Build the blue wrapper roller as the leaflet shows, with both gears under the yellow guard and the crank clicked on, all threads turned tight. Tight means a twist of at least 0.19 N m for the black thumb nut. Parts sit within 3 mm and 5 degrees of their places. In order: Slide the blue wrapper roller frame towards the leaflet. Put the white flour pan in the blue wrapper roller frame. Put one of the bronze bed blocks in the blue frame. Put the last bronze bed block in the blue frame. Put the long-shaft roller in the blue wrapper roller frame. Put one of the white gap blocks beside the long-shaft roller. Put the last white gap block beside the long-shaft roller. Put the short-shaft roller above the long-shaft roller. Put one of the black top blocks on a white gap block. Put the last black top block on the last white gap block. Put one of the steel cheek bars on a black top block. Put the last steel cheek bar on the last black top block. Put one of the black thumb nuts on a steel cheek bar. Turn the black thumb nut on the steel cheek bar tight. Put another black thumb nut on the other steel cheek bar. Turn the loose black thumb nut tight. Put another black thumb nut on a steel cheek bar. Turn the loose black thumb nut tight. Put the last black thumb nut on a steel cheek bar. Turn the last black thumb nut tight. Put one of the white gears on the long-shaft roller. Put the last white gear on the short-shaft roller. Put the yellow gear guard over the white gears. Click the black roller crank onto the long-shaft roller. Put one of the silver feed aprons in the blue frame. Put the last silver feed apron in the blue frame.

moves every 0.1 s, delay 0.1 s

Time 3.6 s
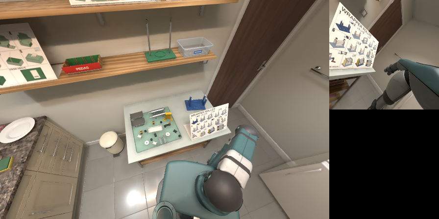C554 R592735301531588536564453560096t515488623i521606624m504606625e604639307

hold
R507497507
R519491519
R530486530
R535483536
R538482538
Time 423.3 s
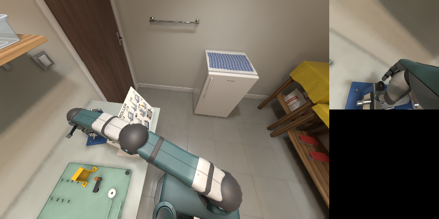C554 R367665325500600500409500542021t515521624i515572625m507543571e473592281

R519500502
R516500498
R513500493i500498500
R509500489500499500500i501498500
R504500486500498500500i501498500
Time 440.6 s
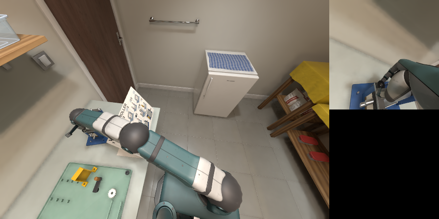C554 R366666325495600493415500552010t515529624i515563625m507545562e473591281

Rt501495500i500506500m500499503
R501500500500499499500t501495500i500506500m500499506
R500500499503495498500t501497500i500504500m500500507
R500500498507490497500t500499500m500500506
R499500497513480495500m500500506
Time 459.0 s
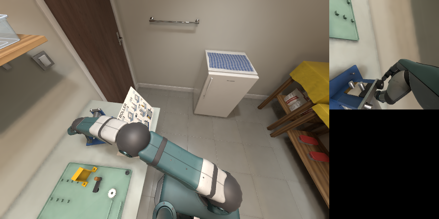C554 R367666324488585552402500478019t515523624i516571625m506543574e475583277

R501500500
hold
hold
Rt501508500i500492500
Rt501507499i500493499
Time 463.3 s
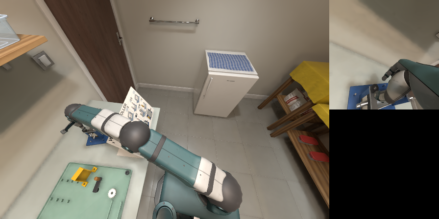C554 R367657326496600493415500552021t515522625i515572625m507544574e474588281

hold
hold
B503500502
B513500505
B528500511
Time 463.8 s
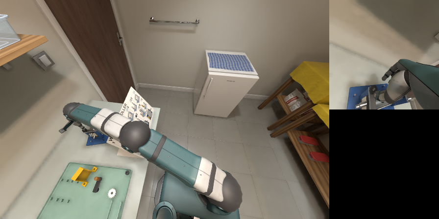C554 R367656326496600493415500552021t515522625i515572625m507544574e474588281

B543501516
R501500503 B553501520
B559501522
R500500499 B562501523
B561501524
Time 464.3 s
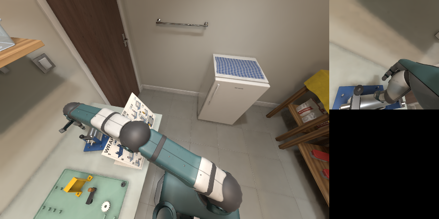C554 R367656326496600493415500552021t515522625i515572625m507544574e474588279

B555501521
B545501518
R500499499 B532500512
B517500506
B505500505
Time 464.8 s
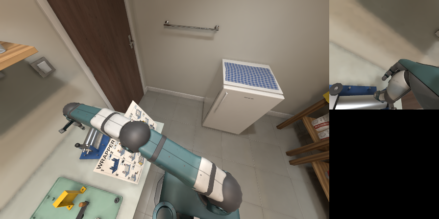C554 R367656326496600492415500552021t515522625i515572625m507544574e474588279

B500500513
B499500524
R500500500 B500500536
B500500547
R500500498 B500500557
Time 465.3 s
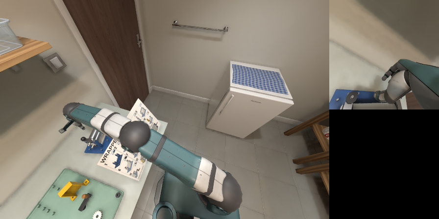C554 R366656326496600492415500552021t515522625i515572625m507544574e475588282

B500500565
R500499499 B500500572
R500499500 B500500577
B500500581
R500500499 B500500582
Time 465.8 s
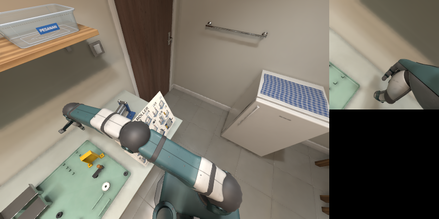C554 R366656325496600492415500552021t515522625i515572625m507544574e476588283

B500500581
R500500500500500500500 B500500579
B500500575
B500500569
B500500562
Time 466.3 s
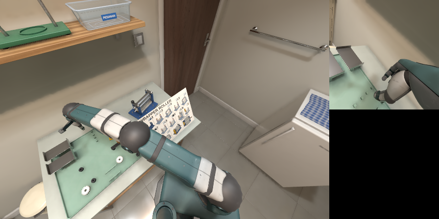C554 R366656325496600492415501552021t515522625i515572625m507544574e475588282

R501499500 B500500553
B500500542
R501499501 B500500531
B500500519
R501500501 B500500508
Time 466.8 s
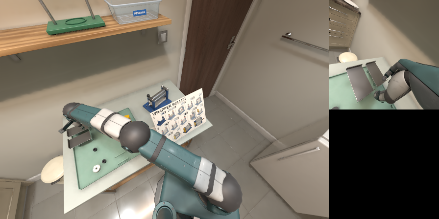C554 R367656326496600493415500552021t515522625i515572625m507544574e475588281

R501500501
hold
hold
R501502498
R505512490501497500500
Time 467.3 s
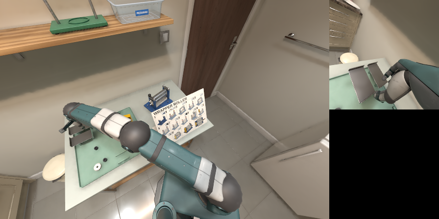C554 R367656326496600493415500552021t515522625i515572625m507544574e474588281

R509524481502495499500
R512533472503492498500
R513539468503491498500
R514542467504491499500
R514541469503491499500
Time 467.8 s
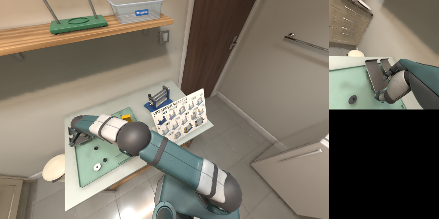C554 R372671314499600497409500542021t515522625i515572625m507544574e475583277

R510539478502494499500
R505538486501496499500
R502535494
R501529497
R500517499
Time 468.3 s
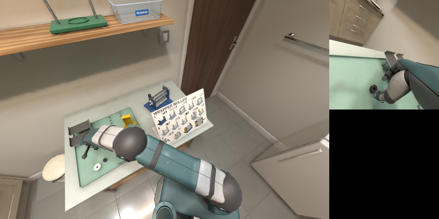C554 R376691306500600500406500534021t515522625i515572625m507544574e472587274

R500506500
hold
hold
hold
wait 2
R501511501
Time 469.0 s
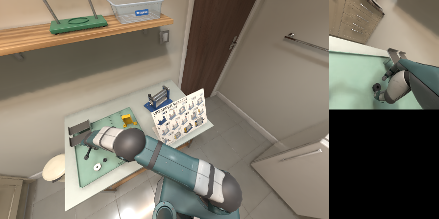C554 R376694306500600500406500535021t515522625i515572625m507544574e471589275

R501522502
R501519502
hold
hold
hold
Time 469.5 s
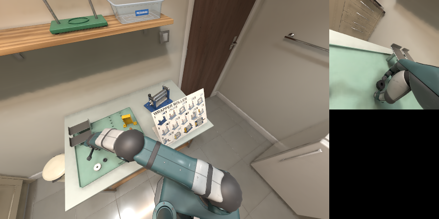C554 R376700307500600500406500535021t515522625i515572625m507544574e470594276

Rt500506500i500495500
R500500500
Rt500506500i500495500
Rt500505500i500495500
Rt500505500i500495500
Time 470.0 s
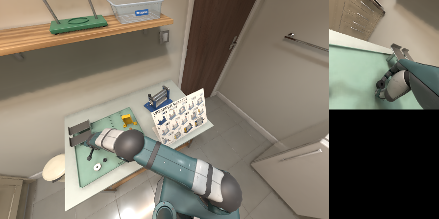C554 R376700307500600500406500535013t515528625i515568625m507544574e470594276

Rt500505500i500495500
Rt500501499i500498499
Rt501505498i501494498m500500499
Rt500508497i501491497m500500497
Ri501492498
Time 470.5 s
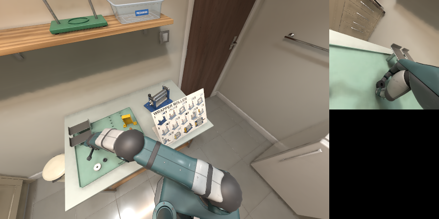C554 R376700307500600500406500535009t515530624i515564625m507544573e470594276

Rm500500497
Rt501507498m500500497
Rm500500497
R500497500m500500497
R500483500
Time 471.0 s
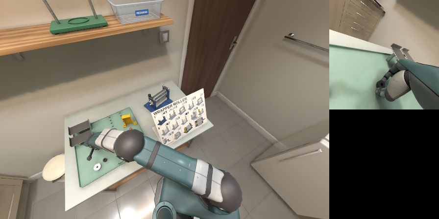C554 R376700307500600500406500535008t515531624i515564625m507544568e470594276

R500467500m500500497
R500452500
R502446501m500500497
R507445507500501500500
R514450515500503500500
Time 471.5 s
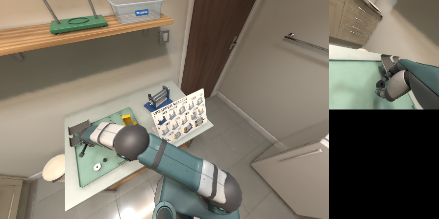C554 R376679307500600500406499535008t515531624i515564625m507544565e474582274

R524464526500506500500m500501498
R533479535499508499500
R538490540500509499500
R539495542500509499500
R540496543500509499500
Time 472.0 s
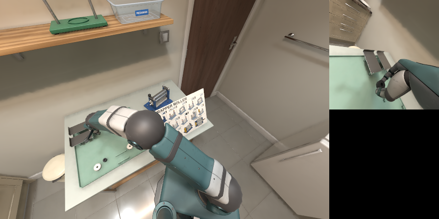C554 R391666323500600500411500546009t515531624i515564625m507545562e485569277

R540496543500509500500
R540496543500509500500
R541496544500510500500
R541496544500510500500
R541496544500510500500
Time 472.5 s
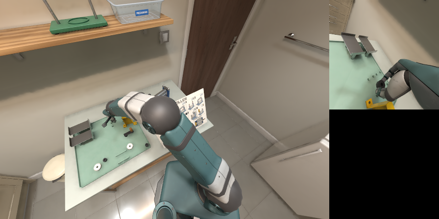C554 R411664344499600500421500561009t515531624i515564625m507545562e495563285

R541496543500510499500
R541496543500510499500
R540496544500510500500
R541496544500510500500
R541496543500509500500
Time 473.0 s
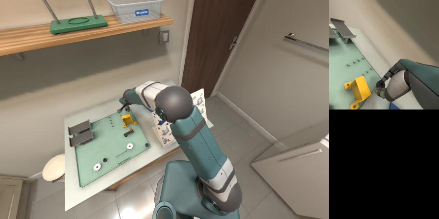C554 R431662366500600500433500574009t515531624i515564625m507545562e503562292

R541496543500509500500
R541496543500509500500
R541496543500509500500
R541496543500509500500
R541496543501509500500
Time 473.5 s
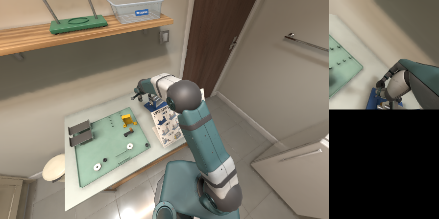C554 R452660388500600500447500585009t515531624i515564625m507545562e511563300

R542496543501509500500
R542496543500509500500
R541496542500509500500
R541496543500509500500
R541496542501508500500
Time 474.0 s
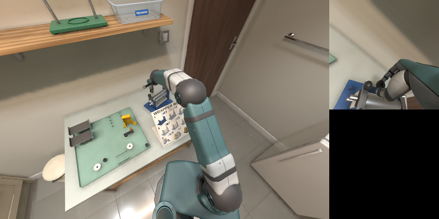C554 R472658410500600500461500592009t515531624i515564625m507545562e518569310

R541496542501508500500
R541496543501508500500
R539498540500507500500
R530507530500505500500
R519515518501503500500
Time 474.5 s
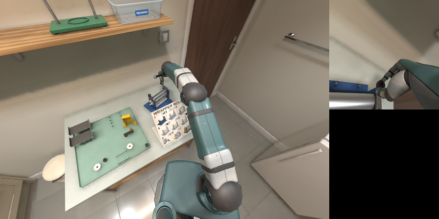C554 R492657431500600499474501597009t515531624i515564625m507545562e525582321

R509512508
R503504503
hold
R501500500
hold
hold
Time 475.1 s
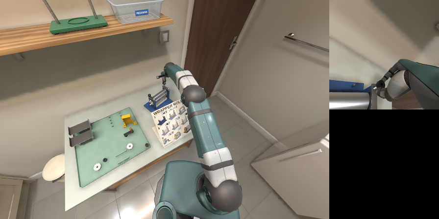C554 R495661435500600500476500597009t515531624i515564625m507545562e527588324

Rt499507498
hold
hold
R500501500
R499503500
R499505500
